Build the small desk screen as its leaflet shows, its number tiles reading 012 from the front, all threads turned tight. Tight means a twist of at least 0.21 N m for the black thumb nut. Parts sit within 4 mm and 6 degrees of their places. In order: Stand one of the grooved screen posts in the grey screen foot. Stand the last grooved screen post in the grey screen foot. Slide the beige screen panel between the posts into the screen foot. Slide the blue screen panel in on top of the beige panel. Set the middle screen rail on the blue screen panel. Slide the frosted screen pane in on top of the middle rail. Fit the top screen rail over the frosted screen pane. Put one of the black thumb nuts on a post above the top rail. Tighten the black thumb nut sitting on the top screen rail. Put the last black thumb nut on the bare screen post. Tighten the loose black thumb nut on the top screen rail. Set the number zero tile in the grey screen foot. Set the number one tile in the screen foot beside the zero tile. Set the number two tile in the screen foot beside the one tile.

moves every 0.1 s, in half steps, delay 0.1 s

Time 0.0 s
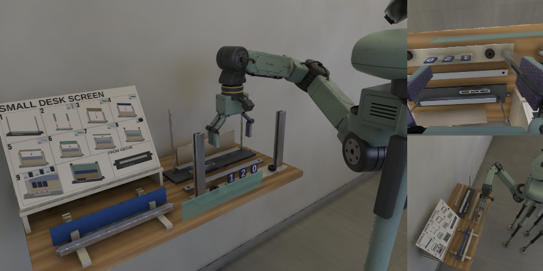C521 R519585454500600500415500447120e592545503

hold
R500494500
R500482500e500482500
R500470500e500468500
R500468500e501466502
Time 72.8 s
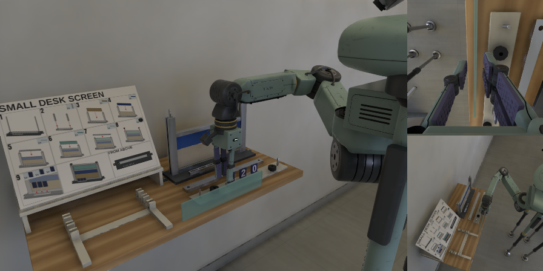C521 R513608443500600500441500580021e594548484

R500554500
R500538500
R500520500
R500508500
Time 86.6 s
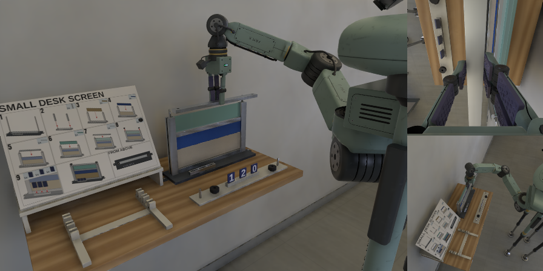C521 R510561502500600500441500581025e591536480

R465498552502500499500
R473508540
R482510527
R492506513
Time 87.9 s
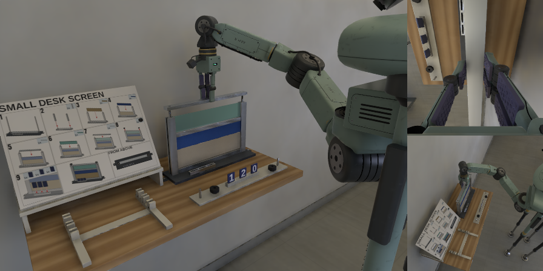C521 R502563513500600500441500580025e578537479

R499510498
R500510500
R500510500
R500510500
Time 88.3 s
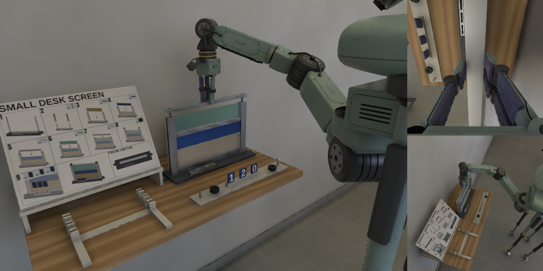C521 R502565513500600500441500581025e579538480

R502510499
R502510499
R500510500
R500508500
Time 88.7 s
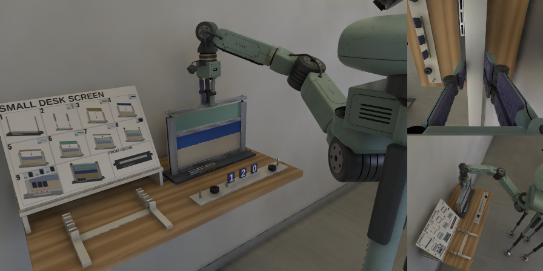C521 R502567513500600500441500581025e580539481

R500508500
R500510500
R500508500
hold
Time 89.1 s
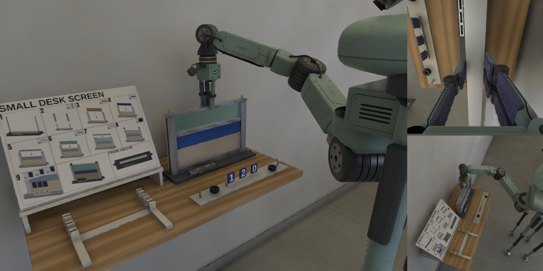C521 R502569513500600500441500580025e580540481

hold
R500502500500500500520
hold
hold
hold
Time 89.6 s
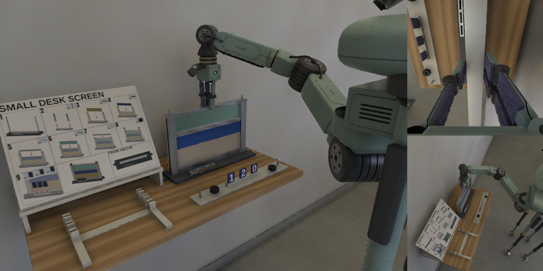C521 R502570513500600500441500581029e581540481

hold
hold
hold
hold
R500490500
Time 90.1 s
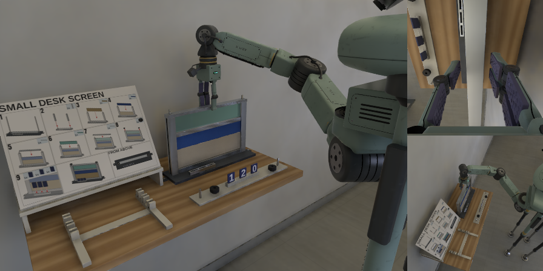C521 R502570513500600500441500581045e581540481

R499480498
R501468491
R506462481500500500508
R513464458
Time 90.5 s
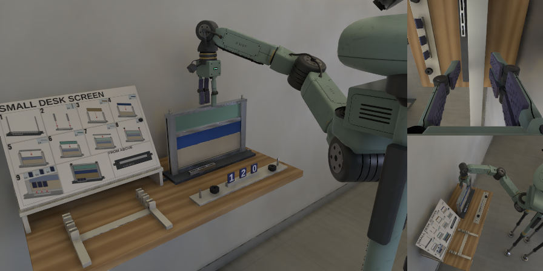C521 R502565512500600500441500580045e580539480

R520474434
R524490414
R525506405
R523524404
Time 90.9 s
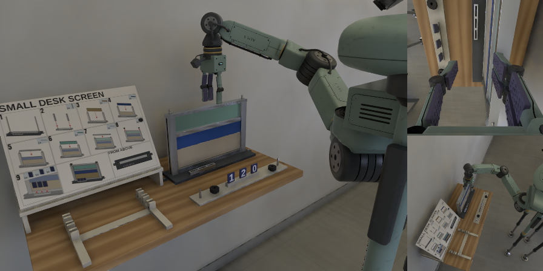C521 R507561498500600501441499580053e586535479

R515542413
R504562425
R497578434
R492590439
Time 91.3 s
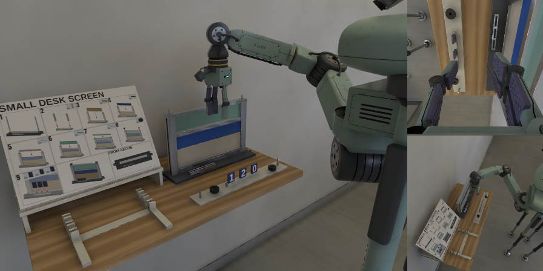C521 R510571480500600501441499580053e595537480

R489596442
R488598445
R488596445
R488598445
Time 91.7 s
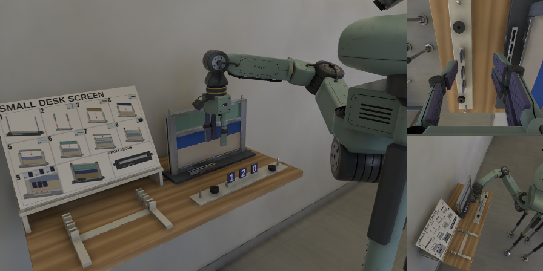C521 R508590469500600501441500581053e595544482

R487598443
R489588449
R492572458
R495550472
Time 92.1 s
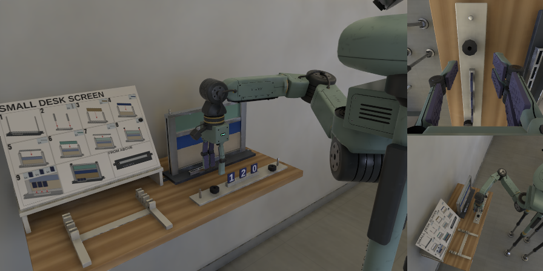C521 R505610458501600501441500581053e592551485

R496530482
R497514492
hold
hold
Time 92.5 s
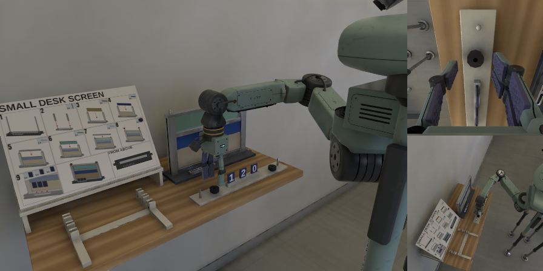C521 R505615454500600500441500581053e589554486

hold
R500506500
R500512500500500500492
R500522500
R500528500
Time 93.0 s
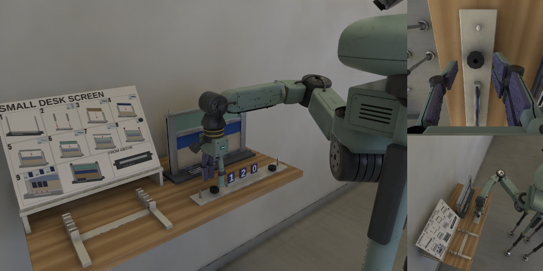C521 R505617454500600500441500581052e589554486

R501532502
R501530502
R500522500
R500514500
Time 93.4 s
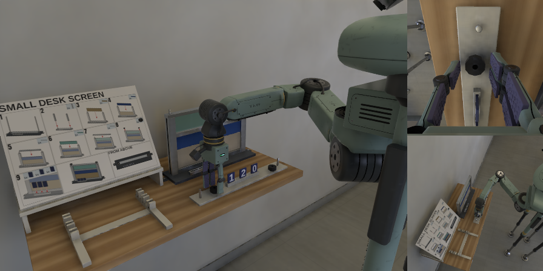C521 R505623455500600500441500581045e589557487

R500506500
hold
hold
hold
R500500500500500500460
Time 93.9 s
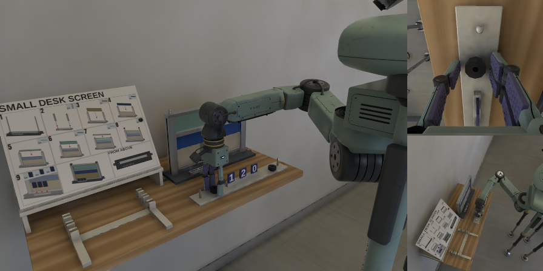C521 R505625454500600500441500581045e589558487

R500500500500500500460
R500500500500500500460
R500500500500500500461
hold
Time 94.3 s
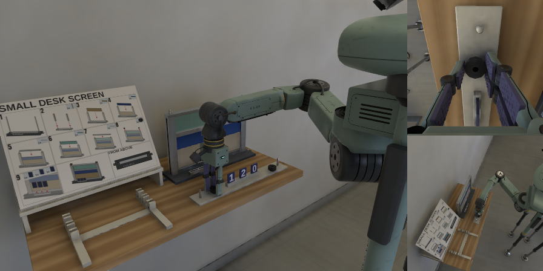C521 R505625454500600500441500581030e589558487

hold
hold
hold
R500494500
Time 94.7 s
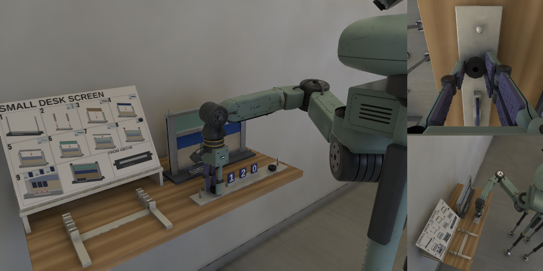C521 R505625454500600500441500581030e589558487

R500484500
R500468500
R498448501
R495430504500490500500
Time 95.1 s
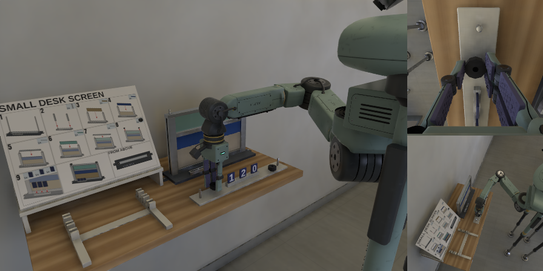C521 R505618454500600500441500581030e589555486

R487416511500478500500e492476494
R477410518499462498500
R465408528499444498500
R457408535500428500500
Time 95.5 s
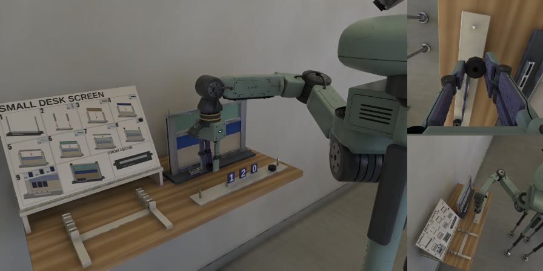C521 R501602457500600500426500567029e588551485

R452412539500418500500
R448414540500416500500
R449418538502418499500e448460482
R448416540503416501500e448452477
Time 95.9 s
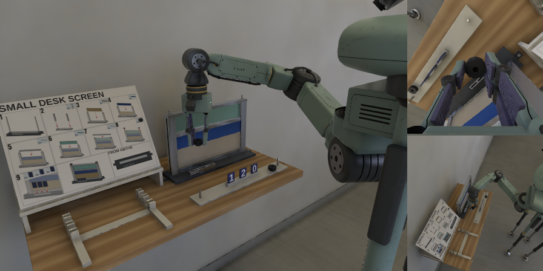C521 R491584465500600499401500516029e578548484

R448414540503414501500
R447416545501414502500
R448426547502418499500
R449440551502424499500
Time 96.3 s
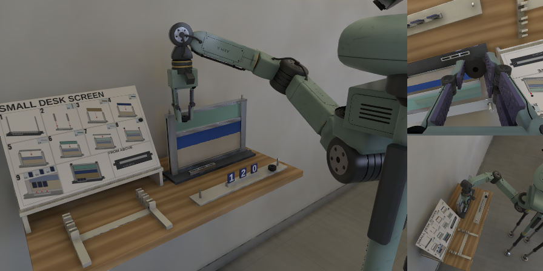C521 R481566474500600499410499457029e566541479

R450460552503432501500
R455482555503442501500
R465498547503456501500
R475506534503472501500
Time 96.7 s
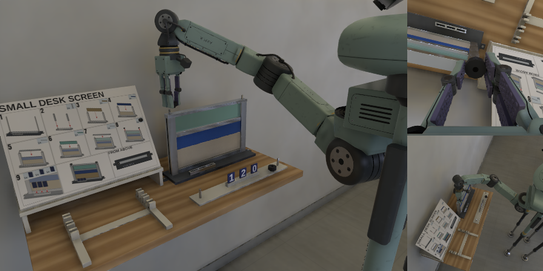C521 R471559484500600499439499421029e552538473

R485508520503486501500
R493508511503494501500
hold
hold
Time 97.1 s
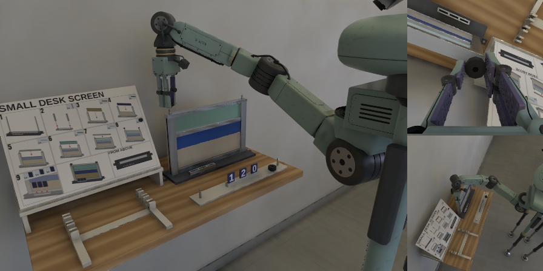C521 R468560488500600500447500415029e547539471

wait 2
R500502500
R499506498
R500508500
R500510500
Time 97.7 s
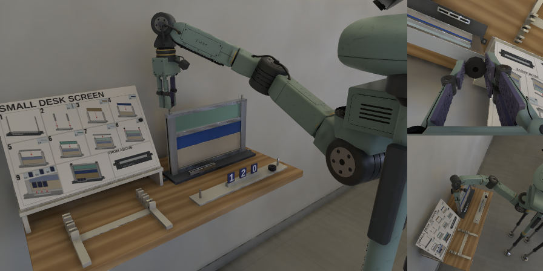C521 R468561488500600500447500415029e548539471

R500510500
R500508500
R500508500
R500508500
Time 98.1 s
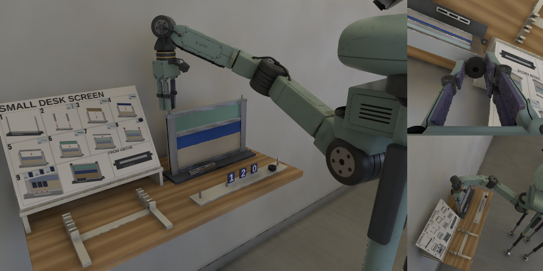C521 R468563488500600500447500415029e548540472

R500510500
R500508500
hold
hold
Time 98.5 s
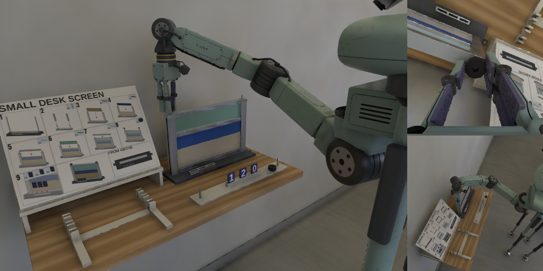C521 R468564488500600500447500415030e549541473

R499502498500542500500
R499502498500586500500
R500502500500608500500
R500502500500610500500
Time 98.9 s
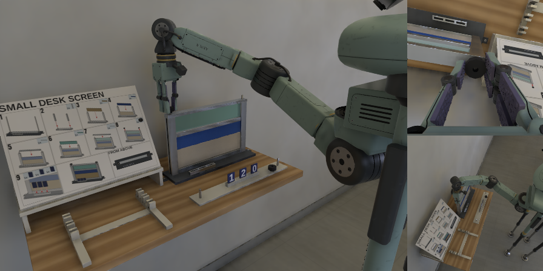C521 R468564488500600500425500434029e549541473

R500502500498610501500
R500502500498612501500
R500502500500610500500
R500502500500608500500
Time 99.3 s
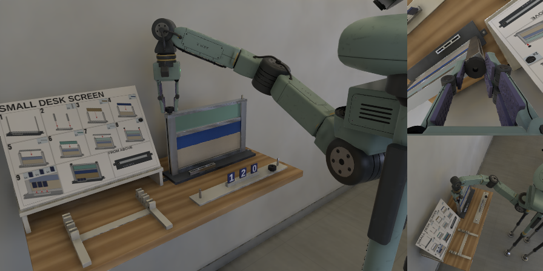C521 R468564488500600500400500507029e550539472

R500502500500608500500
R500502500500610500500
R500502500498612501500
R500502500498610501500
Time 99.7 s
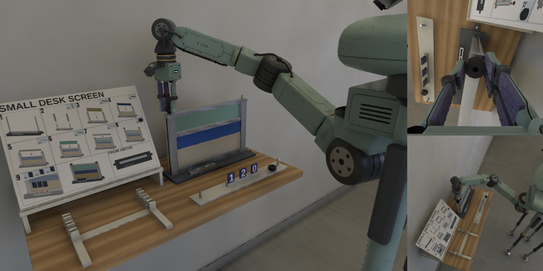C521 R468565488500600500434500575029e551537472

R500502500500608500500
R500502500500608500500
R500502500500608500500
R500502500500608500500
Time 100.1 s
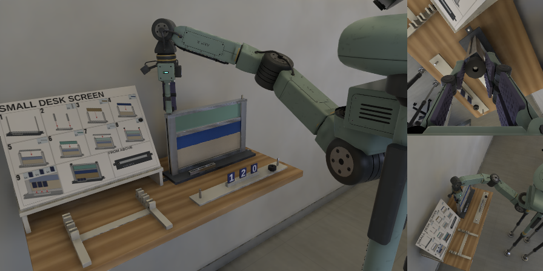C521 R468565488499600500507500600029e552535471

R500502500498610501500
R501502502498608501500
R500502500498608501500
R500502500498610501500
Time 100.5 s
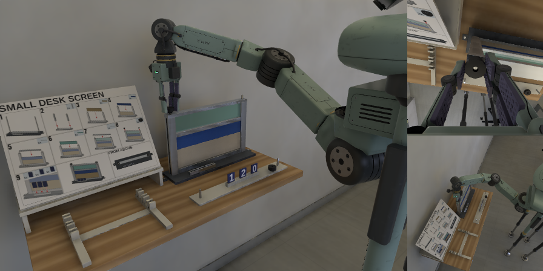C521 R468565488500600501575500566029e552532470

R502502499498610501500
R502502499498612501500e504496499
R502502499498608501500
R502502499498610501500
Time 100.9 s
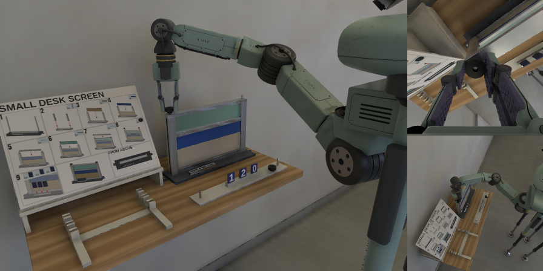C521 R468565488500600501600500493029e552530468

R502502499500608500500e501504504
R502502499500608500500
R502502499500608500500
R502502499500600500500
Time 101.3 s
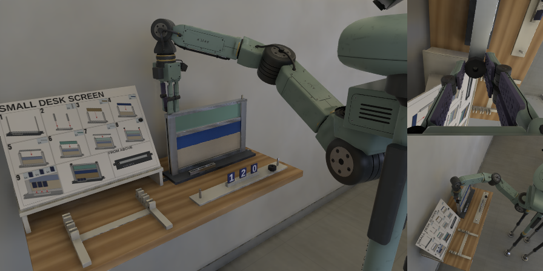C521 R468565488500600500565500424029e552529468

R502502499500568500500
hold
hold
hold
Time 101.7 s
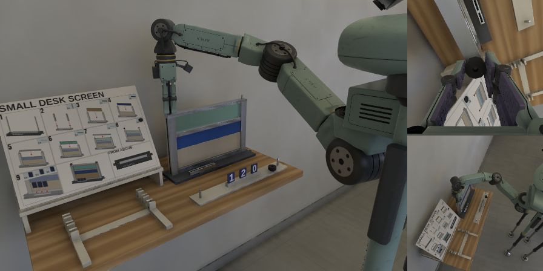C521 R468565488500600500522500402029e553528467

R500500500500500500500
hold
hold
hold
R500500500500500500511
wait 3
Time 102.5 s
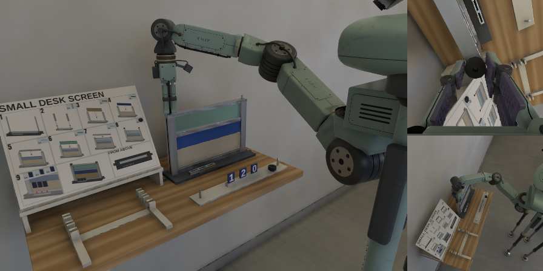C521 R468565488500600500521500402034e553528467

hold
hold
R500500500500482500500
R500502500500442500500
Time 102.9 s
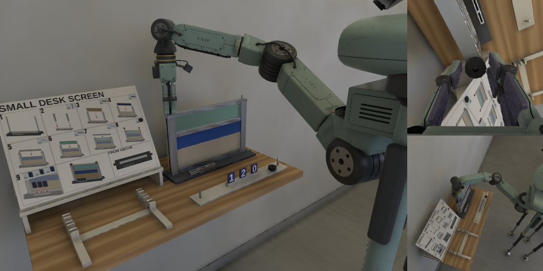C521 R468565488500600500522500403041e553528467

R502502499500408500500
R501502497500394500500
R500500500500394500500
R500500500500392500500
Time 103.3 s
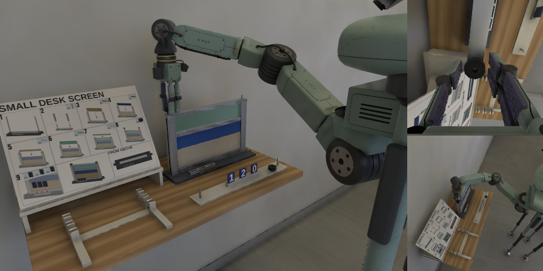C521 R468565488500600500576500435041e553530469

R500500500500392500500
R500500500500392500500
R500500500500390500500
R500500500502392499500
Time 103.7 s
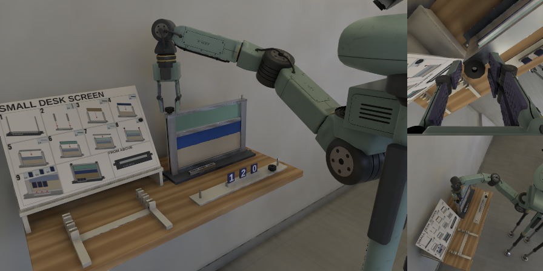C521 R468565488500600500600500507041e552533470

R500502500502392499500
R500500500500392500500
R500500500500394500500
R500500500500390500500
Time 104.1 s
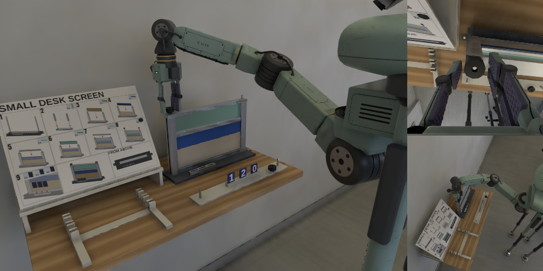C521 R468565488500600500566500575041e551535471

R499500498500392500500
R499500498500390500500
R500500500500394500500
R500500500500394500500
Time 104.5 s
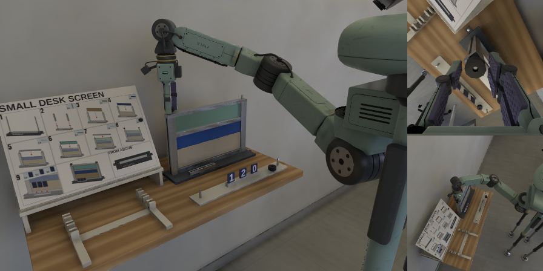C521 R468565488500600500494500600041e551537472

R498500501500394500500
R500500500500392500500
R500500500500390500500
R500500500500392500500
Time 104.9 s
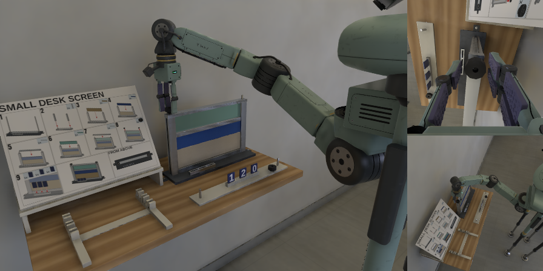C521 R468565488500600499426500567041e550539472

R500502500500390500500
R500502500500390500500
R501500502502394499500
R500498500502392499500
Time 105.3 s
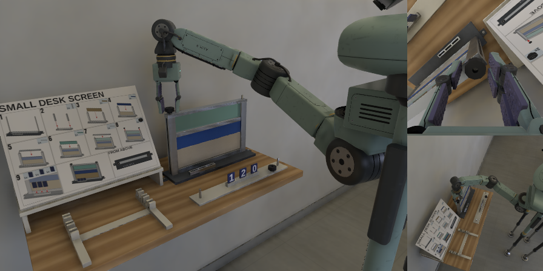C521 R468565488500600499400500495041e549541473

R500500500500392500500e499494498
R500500500500392500500
R500500500500400500500
R500500500500418500500
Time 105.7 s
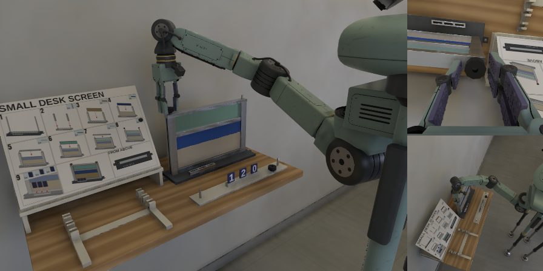C521 R468565488500600500432500427041e549541473

R500500500500442500500
R500500500500472500500
hold
hold
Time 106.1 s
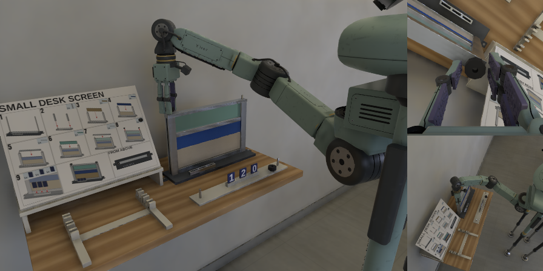C521 R468565488500600500461500408041e549541473

R500500500500500500483
hold
hold
hold
hold
